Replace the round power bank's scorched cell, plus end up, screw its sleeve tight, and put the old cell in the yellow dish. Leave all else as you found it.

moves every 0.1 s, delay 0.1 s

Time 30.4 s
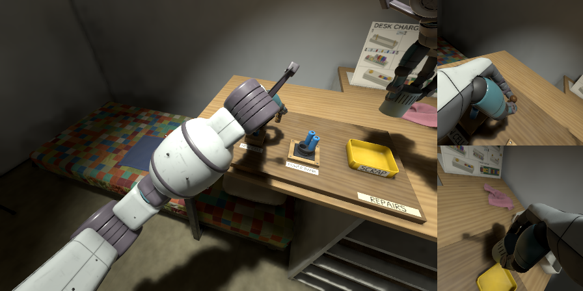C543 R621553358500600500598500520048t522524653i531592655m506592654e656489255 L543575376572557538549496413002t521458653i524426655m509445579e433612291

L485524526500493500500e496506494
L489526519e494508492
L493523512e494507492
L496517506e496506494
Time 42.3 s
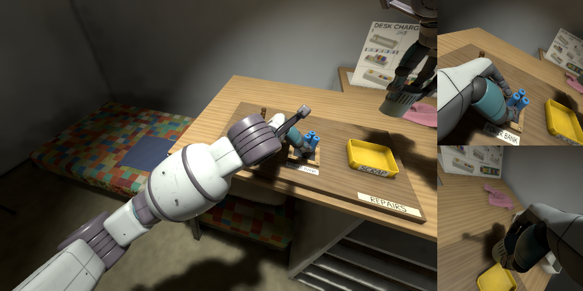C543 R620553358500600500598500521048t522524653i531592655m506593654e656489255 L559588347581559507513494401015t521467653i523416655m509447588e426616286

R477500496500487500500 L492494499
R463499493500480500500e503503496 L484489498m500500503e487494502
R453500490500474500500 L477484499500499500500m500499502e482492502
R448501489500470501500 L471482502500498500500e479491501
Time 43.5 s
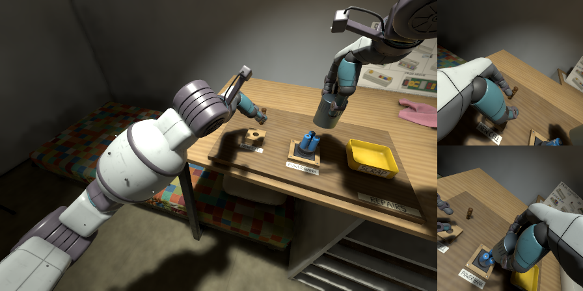C543 R567557347501600500518500598048t522524653i531592655m506593654e657491254 L524573367577558527534498406016t521467653i523416655m508446593e406608286

R496529499500470502500 L471492527502491501500
R500530500500475502500 L479495520501493500500
R501528500500482501500 L487497511501496500500i500501500
R501526500500489501500 L494498505
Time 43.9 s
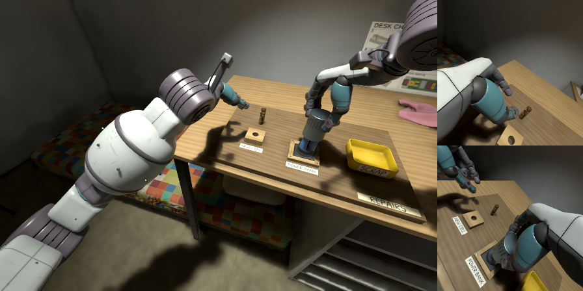C543 R566569347501600499482501598048t522524653i531592655m506593654e663504251 L514570376574558535543500410016t521467653i523416655m508446593e403606286

R500521500500495501500
R500514500e503510500
R500508500
R500504500
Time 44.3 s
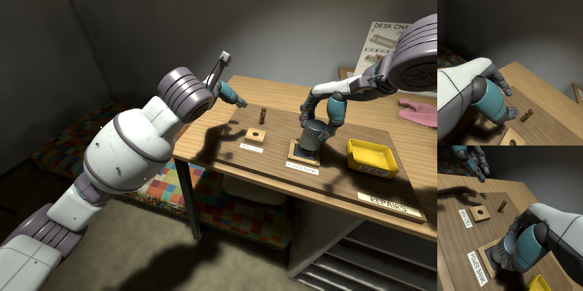C543 R566576347500600499477501597048t522524653i531592655m506593654e664508251 L513570376574558535543500410015t521467653i523417655m508446593e403606286

hold
hold
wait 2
R500502500
R500504500
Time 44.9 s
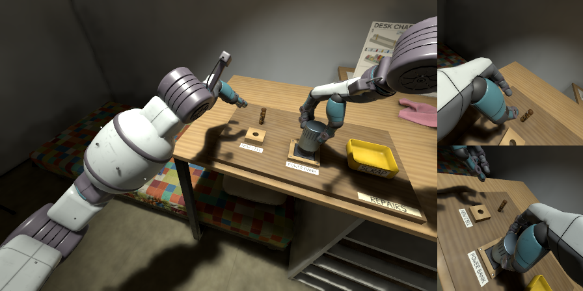C543 R566576347500600499477500597048t522524653i531592655m506593654e664508251 L513570376574558535543500410015t521467653i523417655m508446593e403606286

R500507500
R500508500
R500509500
R500508500
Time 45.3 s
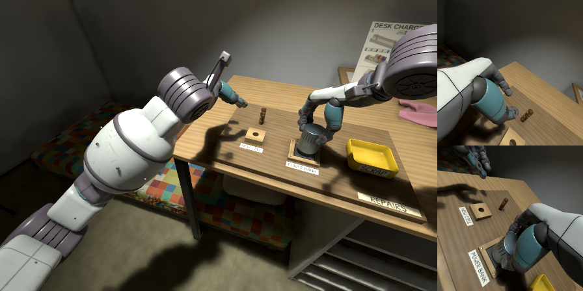C543 R566580347500600499477501597048t522524653i531592655m506593654e664508252 L513570376574558535543500410015t521467653i523417655m508446593e403606286

R500507500
hold
hold
R501501500500500500500
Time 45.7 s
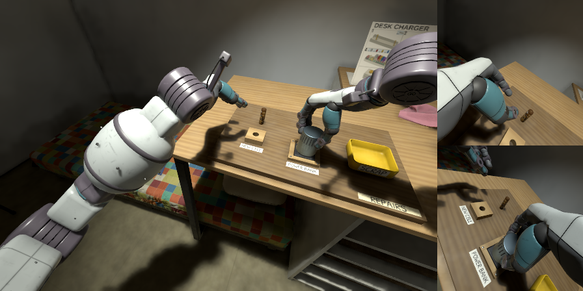C543 R566581347500600500477500597048t522524653i531592655m506592654e664509252 L513570376574557535543500410015t521467653i523417655m508446593e403606286

hold
hold
R501501501500511500500
R501501501500523500500
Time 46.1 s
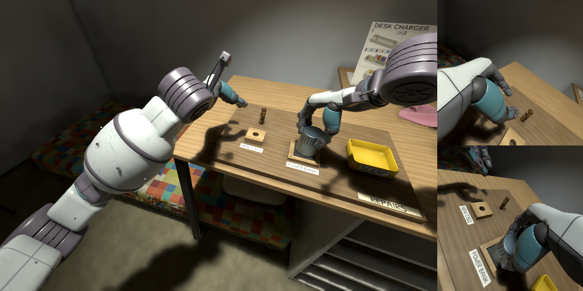C543 R566581347500600500482500598048t522524653i531592655m506592654e663508253 L513570376574558535543500410015t521467653i523417655m508446593e403606286

R500501501500533499500t501529493i498481496m501491498
R500501501499539499500e474464534
R501502501499545499500
R501502500499550499500
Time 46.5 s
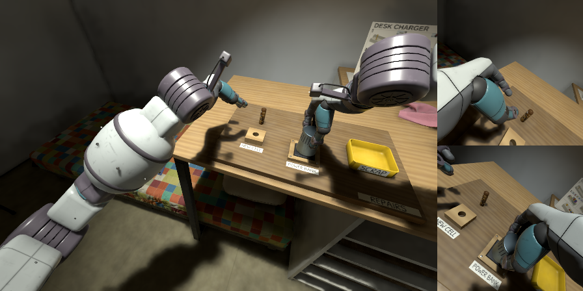C543 R566581347499600500535500594048t522524653i530592655m506592654e654494265 L513570376574558535543500410015t521467653i523417655m508446593e403606286

R501501500499553499500e449461551
R501502501499554498500 L500501500
R501502501499553498500
R501502500498553499500e456486538
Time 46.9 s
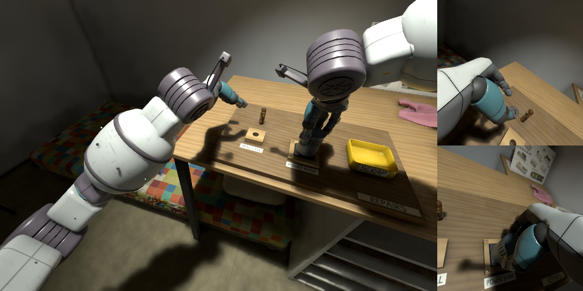C543 R566581348499600501590500543048t521524653i530592655m506593654e634481284 L514570376574558535543500410015t521467653i523417655m508446593e403606286

R501502500498554499500
R501502500498554499500e470500528
R500502499498554499500
R501501499499554500500
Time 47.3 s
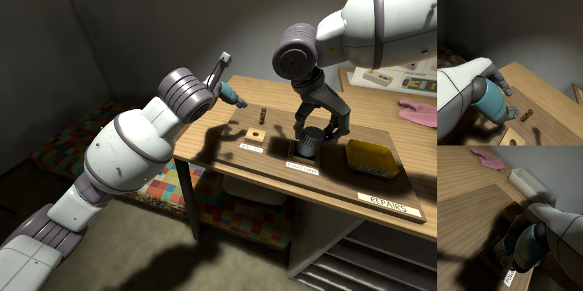C543 R566581348500600501595501468048t521524653i530592655m506593654e622480295 L513570376574558535543500410015t521467653i523417655m508446593e403606286

R501501499499554500500e493509511
R501501500499553500500
R501501500498553501500
R500501500499554501500e513510496
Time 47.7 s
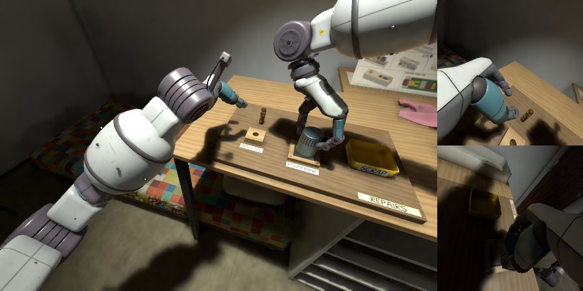C543 R566581347501600501546500411048t521524653i530592655m506593654e621483298 L513570376574558535543500410015t521467653i523417655m508446593e403606286

R500501500500554501500
R501501500500554501500t504529493
R500501500500553501500e529508478
R500501501500553501500
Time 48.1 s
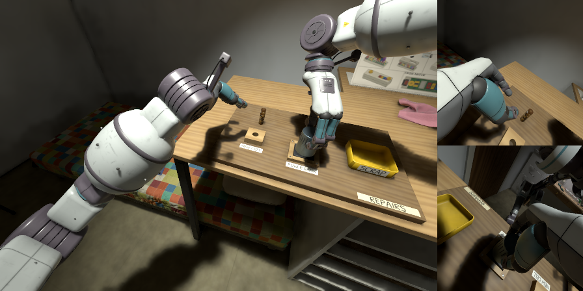C543 R566582347501600500471501404048t521524653i530592655m506593654e629486292 L513570376574557535543500410015t521467653i523417655m508446593e403606286

R500501501500554501500
R500501501501554501500e538508461
R500501501501548501500
R500501501501538502500
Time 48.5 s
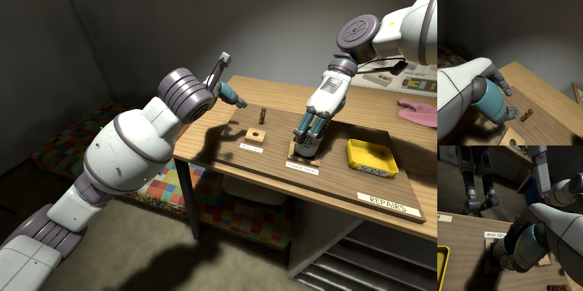C543 R566582347501600499414501449048t522524653i530592655m506593654e643489279 L513570376574557535543500410015t521467653i523417655m508446593e403606286

R500501501501525501500t501515497i499490498m500495499
R500501501501513501500t500501500i500500501m500499500
Rt500499500i500501500m500501500
hold
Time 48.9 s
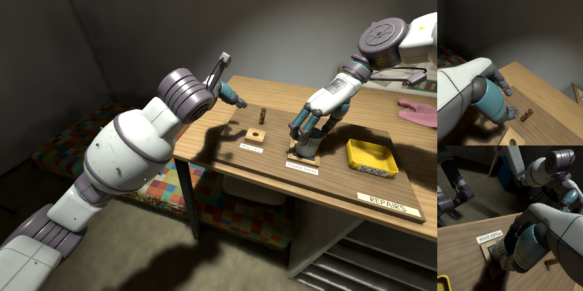C543 R567582347500600500404500471051t522522653i531594655m506594655e647489272 L513570376574557535543500410015t521467653i523417655m508446593e403606286

Rt499500500i500500499m500501500
Rt500499500i500501500m500501500
Rt500495500i500504500m500505500
Rt500493500i499506500m500506500
R500499501500496500500t500496500i499504500m500504500
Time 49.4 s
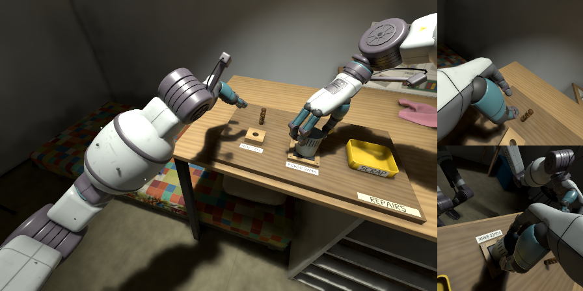C543 R566582347500600500404500471058t522519653i531597655m506597655e647489272 L513570376574558535543500410015t521467653i523417655m508446593e403606286

R500499500500489500500i500501500m500500499
R500499500500480500500t500501500i500499500m500499500
R500500500500472500500
R500500501500462500500e476499531
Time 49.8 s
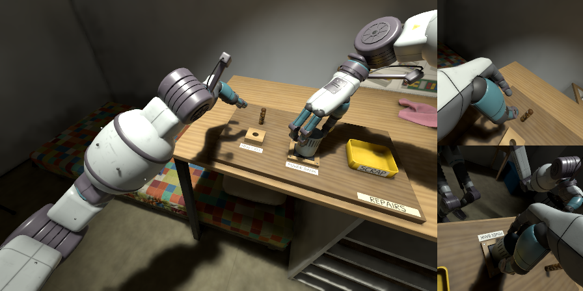C543 R567582347499600500412500452062t522517653i530599655m506599654e643489278 L513570376574558535543500410015t521467653i523417655m508446593e403606286

R500500501500452499500
R499500501500445499500
R498500501500443499500e464494534
R499500500500443499500
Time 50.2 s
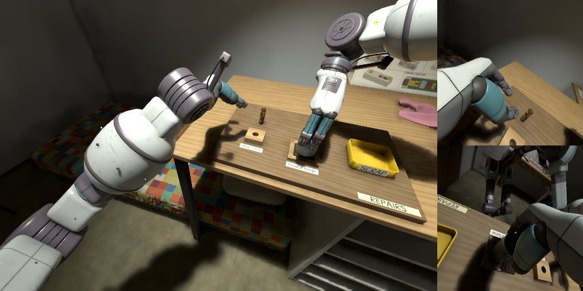C543 R567582347499600501463500407062t522517653i530599655m506599655e630487292 L513570376574558535543500410015t521467653i523417655m508446593e403606286

R500500500500444499500
R500500500500444499500
R499500500501443499500e483491508
R499500500501443499500
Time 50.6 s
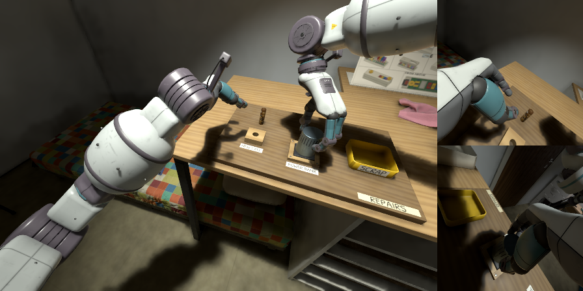C543 R566582348499600500542500409062t522517653i530599655m506599655e621484298 L513570376574558535543500410015t521467653i523417655m508446593e403606286

R499500499501443499500
R500499499501443499500e506493491
R500499499501443500500
R500500500501444500500
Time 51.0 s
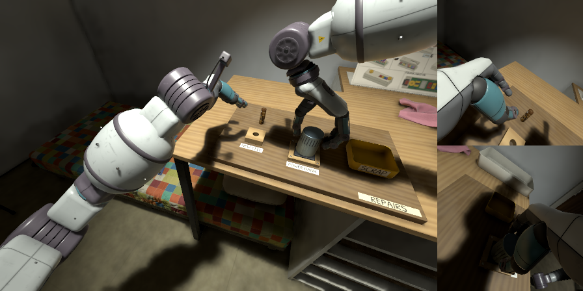C543 R566581347500600499595500468062t522517653i530599655m506599655e623481295 L513570376574557535543500410015t521467653i523417655m508446593e403606286

R500500500501444500500
R499500499501443501500e538508467
R499500499502443501500
R500500499502444501500
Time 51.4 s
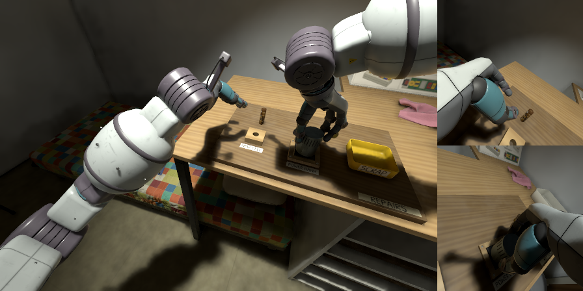C543 R566581348500600499588501547062t522517653i530599655m506599655e637483282 L513570376574557535543500410015t521467653i523417655m508446593e403606286

R500499499501445501500e555535450
R500499499501447502500
R500500499501451502500
R499500499501455502500t500501500i500499500m500499500
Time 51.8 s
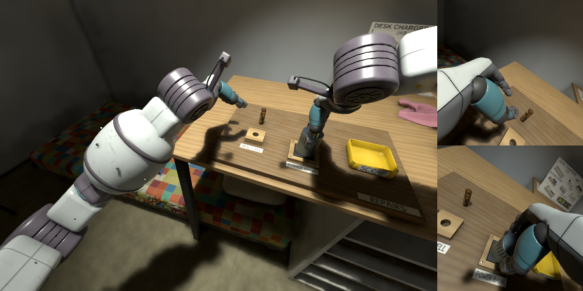C543 R566582347501600499531501595062t522517653i530599655m506599655e656498263 L513570376574557535543500410015t521467653i523417655m508446593e403606286

R499500500501461502500t500504500i500495500m500495500
R500500500502468502500t500505500m500495500
R500500500501480502500t500505500i500495500m500495500
Rt499504500i500499500m500495500
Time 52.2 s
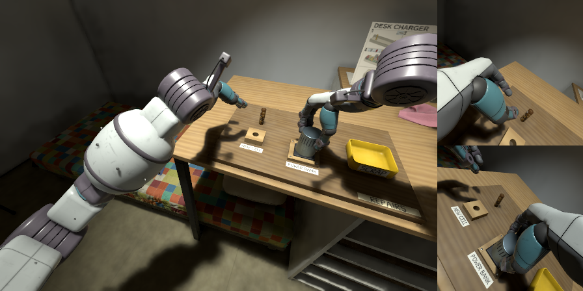C543 R566582347501600500480500598053t522521653i530595655m506594655e664509253 L513570376574558535543500410015t521467653i523417655m508446593e403606286

R499499500500498501500t499504500m500495500
Rt500503499i500497499m500499499
R500500500t501514497i500489498m500496498
R500500500500501500500t502525495i500483497m500492498
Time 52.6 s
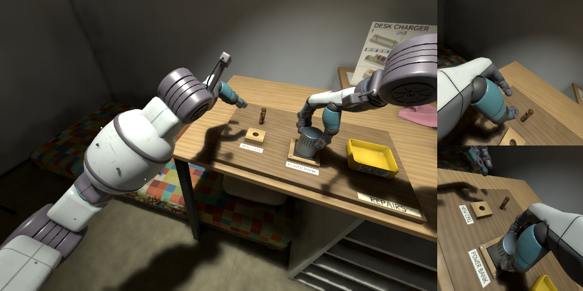C543 R566582347500600500477500597051t522522653i530594654m506592655e664510252 L513570376574558535543500410015t521467653i523417655m508446593e403606286

R500500500500509500500t502529493i499481496m500490497
R500500500500520500500i499481496
R500500500500532500500t503529493i499480496m501489497e484476523
R500500500500540499500
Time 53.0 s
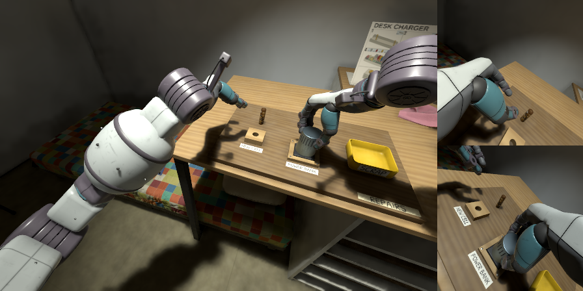C543 R566582347499600500496500600048t521524653i530593654m505591654e661504257 L513570376574558535543500410015t521467653i523417655m508446593e403606286

R500500500499545499500
R500500500499549499500e455457549
R500500501499553499500
R500501501499554498500
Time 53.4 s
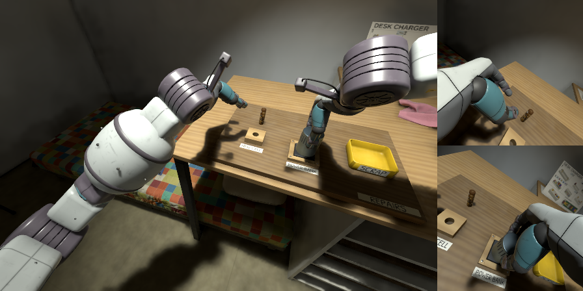C543 R566582347498600501558500581048t522524653i530593654m506591654e645488275 L513570376574558535543500410015t521467653i523417655m508446593e403606286

R500501500499554498500e450476546
R500500500498554498500
R501500500498554499500
R501501500498553499500e469499528
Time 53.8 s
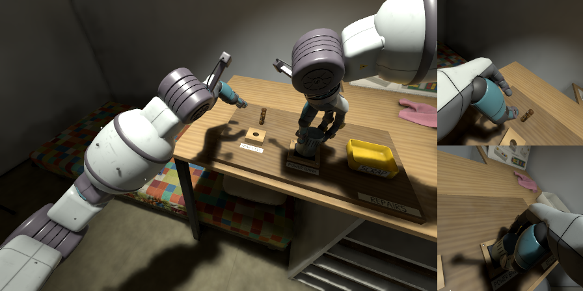C543 R566582348499600501598501517048t522524653i530592654m506591654e627481291 L513570376574558535543500410015t521467653i523417655m508446593e403606286

R500501500498553499500
R501501500498554499500
R501500500499554499500e491508512
R501500500499554500500
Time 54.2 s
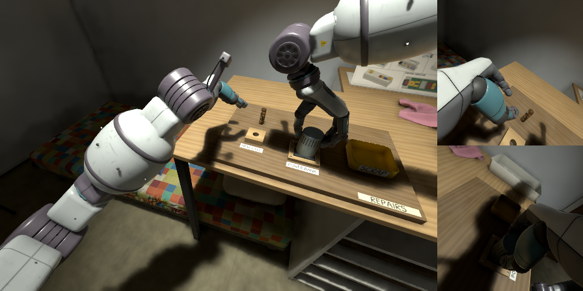C543 R566582348500600501583501444047t522524653i530592654m506591654e621483298 L513570376574558535543500410015t521467653i523417655m508446593e403606286

R501500500499554501500
R501500500498554501500
R501500500498553501500e518510491
R501500500499553501500
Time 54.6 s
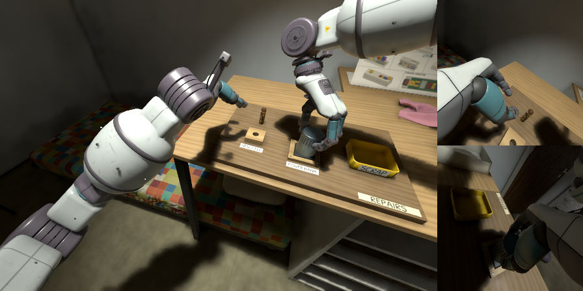C543 R566582347501600501520501402047t522524653i530592654m506591654e624486297 L513570376574558535543500410015t521467653i523417655m508446593e403606286

R501500500500554501500
R501500500500554501500e533509473
R501500500500554501500
R501500500500554502500
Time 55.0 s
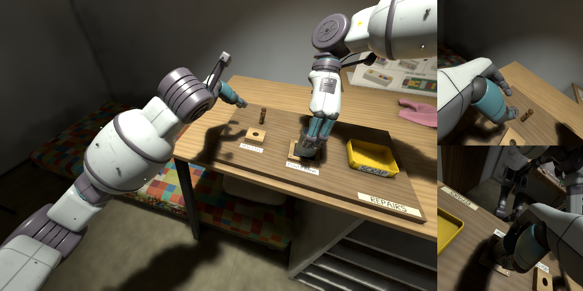C543 R566582347501600500447501415047t521524653i530592654m506591654e636489286 L513570376574557535543500410015t521467653i523417655m508446593e403606286

R501500500500550502500e535507460
R501500500500540502500
R500500501500527501500t502517497i499489498m500494499
R500500501501514501500t500502500i500499500m500499500
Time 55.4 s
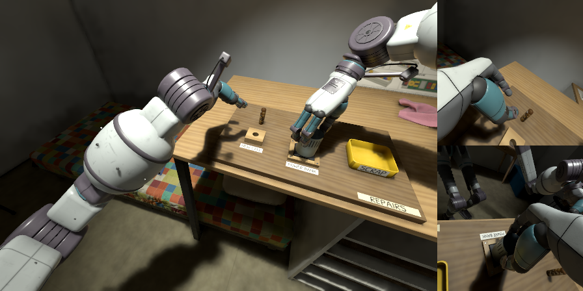C543 R566582347501600499407500464048t521524653i530592654m506591654e646490274 L513570376574557535543500410015t521467653i523417655m508446593e403606286

Rt500499500i500501500m500501500
hold
Rt500499500i500501500
Rm500501500
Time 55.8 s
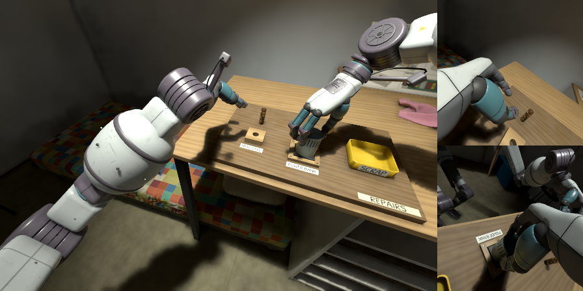C543 R566582347500600500404500471052t521522653i530595655m505593655e648490272 L513570376574558535543500410015t521467653i523417655m508446593e403606286

Rt500496500i500504500m500504500
Rt500495500i500506500m500506500
R500500500500495500500
R500500500500485500500t500498500i499501500m500502500
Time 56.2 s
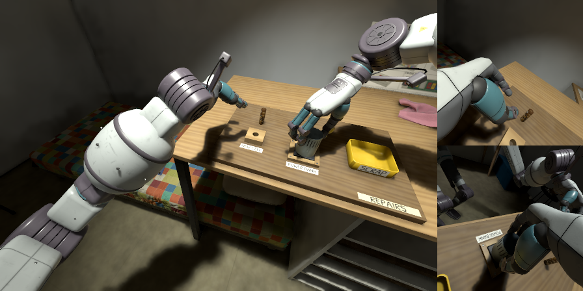C543 R566582347500600500405500469062t521517653i530600655m505599655e647490273 L513570376574558535543500410015t521467653i523417655m508446593e403606286

R500500500500471500500i499498500e484502525
R500500501500458500500
R500501501500449500500i500499500
R499500501500445499500
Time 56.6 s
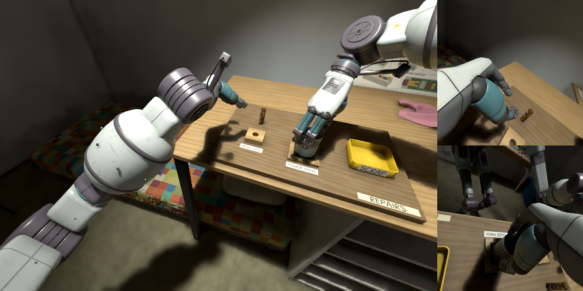C543 R567582347499600501435500424062t521517653i530599655m505599655e638490284 L513570376574558535543500410015t521467653i523417655m508446593e403606286

R498500500500445499500e464493534
R498499500500445499500
R500500500500445499500
R499499501500445499500e476492516
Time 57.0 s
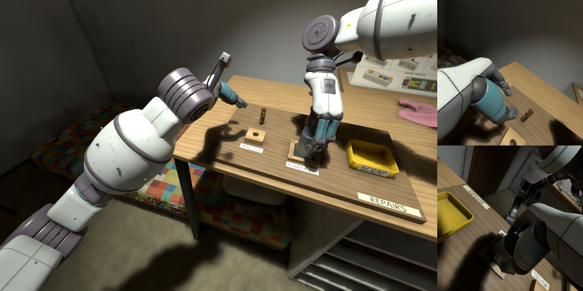C543 R566582348499600501508501400062t521517653i530599655m505599655e626487296 L513570376574558535543500410015t521467653i523417655m508446593e403606286

R499500500500445499500
R499500500501445499500
R500499500501445499500
R499499499501445499500e503492493
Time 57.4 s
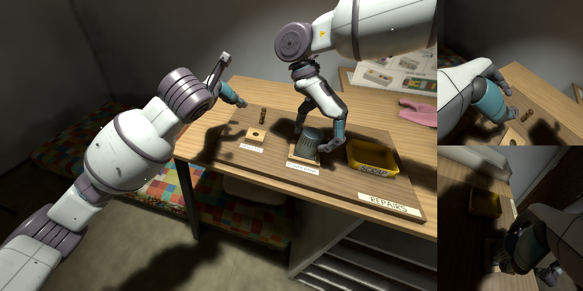C543 R566582348499600500576500435062t521517653i530599655m505599655e621483298 L513570376574558535543500410015t521467653i523417655m508446593e403606286

R499499499501445500500
R500500500501445500500
R500500500501445500500
R499500499501445500500e535504471
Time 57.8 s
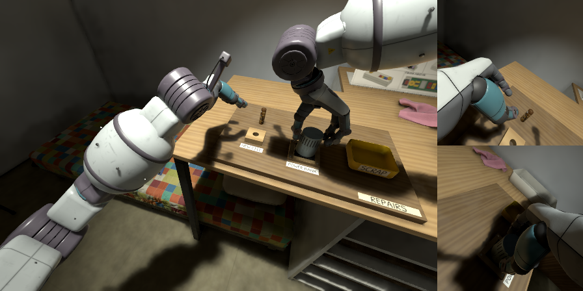C543 R566582348500600499600500508062t521517653i530599655m505599655e627481292 L513570376574557535543500410015t521467653i523417655m508446593e403606286

R499499498502445501500
R500500499502445501500
R500500499501449501500t500503500i500497500m500496500e547525457
R499499499501459501500t500505500i500495500m500495500
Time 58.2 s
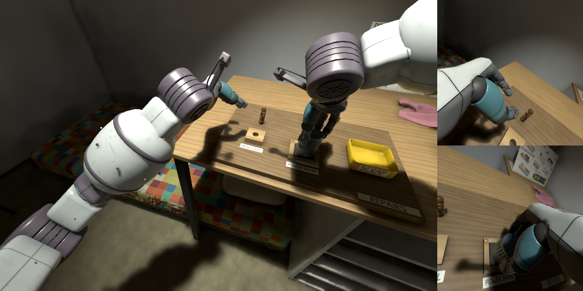C543 R566582348501600499566500575061t521517653i530598655m505598655e644488277 L513570376574557535543500410015t521467653i523417655m508446593e403606286

R499499499501473501500i500495500m500495500
R499500500501487501500t500504500i500495500m500495500
Rt500504500i500499500m500495500
R499500500t500499500m500495500
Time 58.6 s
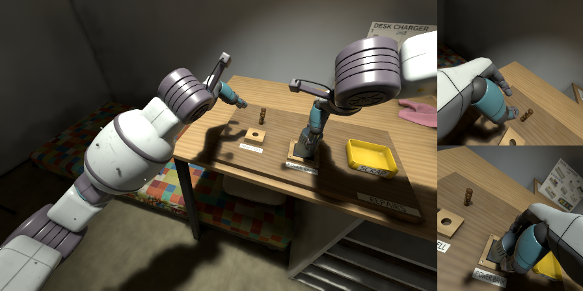C543 R566582347501600500546500589051t521521653i530595655m505592655e651493270 L513570376574558535543500410015t521467653i523417655m508446593e403606286

Rt501503499i500496499m500499499
R500500500500505501500t502515498i500489498m501495498
R500500500500515500500t502526495i500483497m501492498
R500500500500529500500t502530493i500481496m500491497
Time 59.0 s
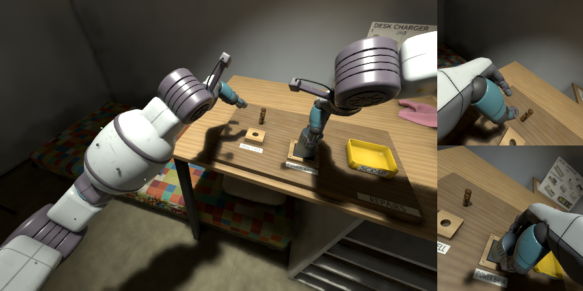C543 R566582347500600500554500584048t521523653i530593654m506591654e648492272 L513570376574558535543500410015t521467653i523417655m508446593e403606286

R500500501500543499500i499480496m500490497e460477539
R500500501499552499500t503529493m500489497
R500501501499555499500i499480496
R500500501499556499500e460491536
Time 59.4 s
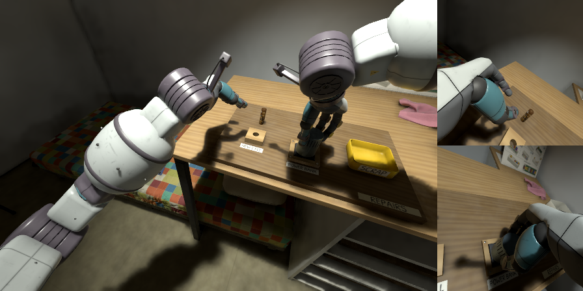C543 R566582347499600501595501532048t520523653i530592654m505590654e633483287 L513570376574558535543500410015t521467653i523417655m508446593e403606286

R501500500499556499500
R501500501499556499500
R501500501498556499500e483506518
R501500501498555499500
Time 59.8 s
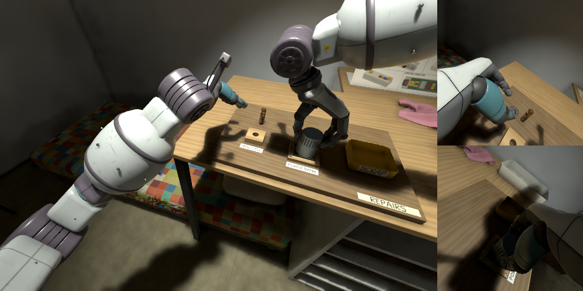C543 R566583348499600501589501454047t520523653i530592654m505590654e622483297 L514570376574558535543500410015t521467653i523417655m508446593e403606286

R501500500498555499500
R501500500499556500500e506510501
R501500500499556500500
R502500500499556500500
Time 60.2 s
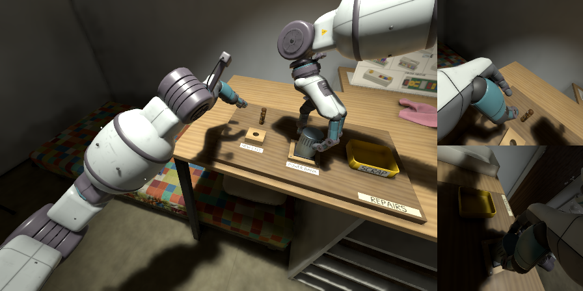C543 R566583347500600501530501404047t520523653i530592655m505590654e623487298 L513570376574558535543500410015t521467653i523417655m508446593e403606286

R502500500499556501500e526510483
R502500500500552501500
R502500500500545501500t505530493m501490497
R501500500500537501500
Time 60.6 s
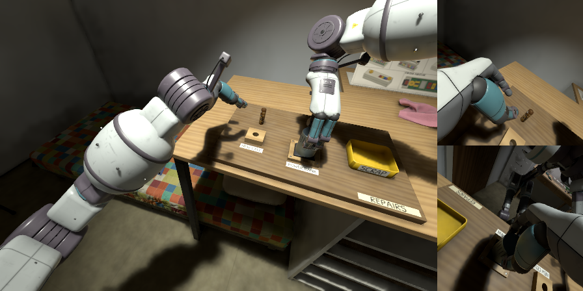C543 R566583347501600501459501409047t519523653i530592655m505590654e633489290 L513570376574558535543500410015t521467653i523417655m508446593e403606286

R501500500500529501500e522507480
R501500500500523501500
R501500501500519501500
R501500501500515501500t509530493
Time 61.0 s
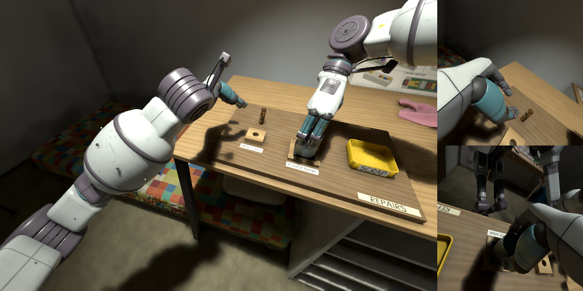C543 R566583347500600500430500428047t517524653i531592655m506591654e640491284 L513570376574557535543500410015t521467653i523417655m508446593e403606286

R501500501500512501500
R501500501500509501500
Rt513529494m500488497
R500500501
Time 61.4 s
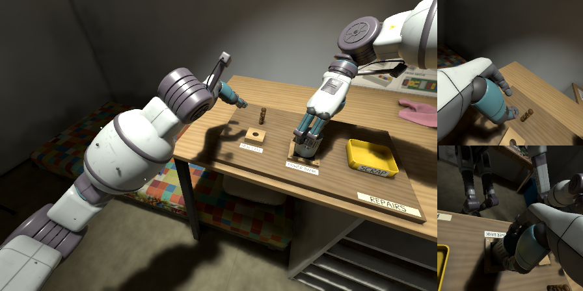C543 R566583347500600500423500436047t515524652i532592655m506592655e642491282 L513570376574558535543500410015t521467653i523417655m508446593e403606286

Rt515529494
hold
Rt509517498i498489498m500493498 L502501501
R501501501t500502500i500499500m500499500 L507505503
Rt499500500i500501500m500501500 L514510506e509503503
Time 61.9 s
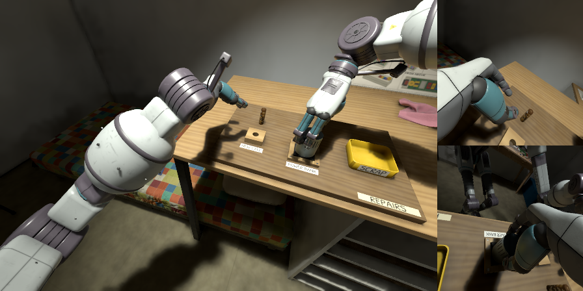C543 R566583347500600500423500436049t515523653i532592655m506592655e642492282 L515570377574557535543500410015t521467653i523417655m508446593e404606286

Rt500500499 L521517510e515505504
R500500501t501500500i500501500m500501500 L526520513e520507504
R500499500t501499500 L530523514e524508503
R500496500t500495500i500504500m500504500 L529522513e524508503
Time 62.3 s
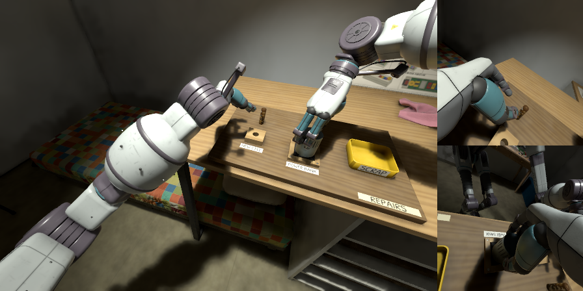C543 R566583347500600500422500437053t515522652i532595655m506594655e642491281 L525578382574558535543500410015t521467653i523417655m508446593e412609288

R500492500t503492500i498508499m500508499 L527520512e523507503
R500485500t505491500i498511499m500511499 L523518510e520506502
R500476500t505491501i498510500m500510500 L518514509e516504502
R502469502502500499500t503490500i499509500m500509500 L513510506t500497500i500504500e511503501
